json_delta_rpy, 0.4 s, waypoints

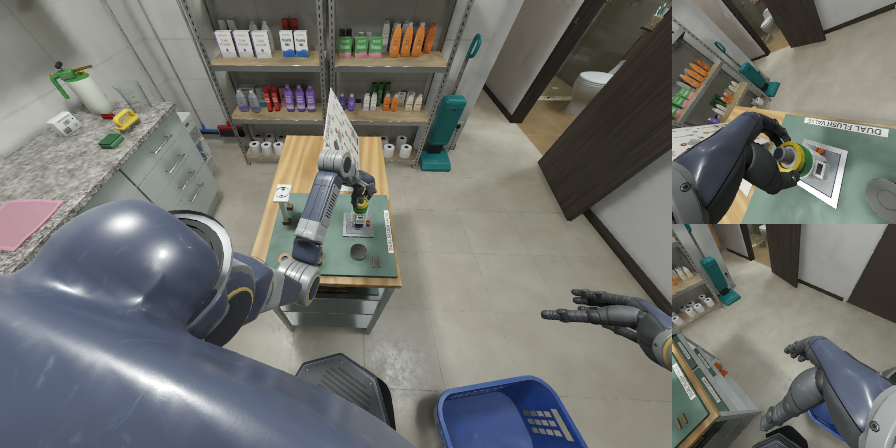R 435 -262 300, 17 57 -80, 79 -57 -23, 96, tips 15 -12 123, 21 106 124, 4 106 125, -13 107 122, -28 104 102. L 589 238 163, 0 1 -100, -98 22 1, 42, tips 15 -15 124, 24 -72 125, 6 -73 125, -10 -43 56, -22 -42 51. Head 32 53. Camera 101 32 728, 50 32 -80, 53 -85 -1

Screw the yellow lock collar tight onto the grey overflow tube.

{"right": {"position": {"x": 0.5, "y": -0.1, "z": -0.3}}, "left": {"position": {"x": -0.2, "y": -1.2, "z": -3.1}, "rotation": {"roll": 0.0, "pitch": 0.0, "yaw": -48.1}, "grip": 0.29, "thumb": {"thumb_x": 3.0, "thumb_y": -30.0, "thumb_z": -7.0}, "index": {"index_x": -1.7, "index_y": 14.1, "index_z": -3.7}, "middle": {"middle_x": -0.2, "middle_y": 13.6, "middle_z": -4.5}, "ring": {"ring_x": -0.1, "ring_y": -0.2, "ring_z": -0.1}, "little": {"little_x": 0.6, "little_y": 0.8, "little_z": 0.7}}}
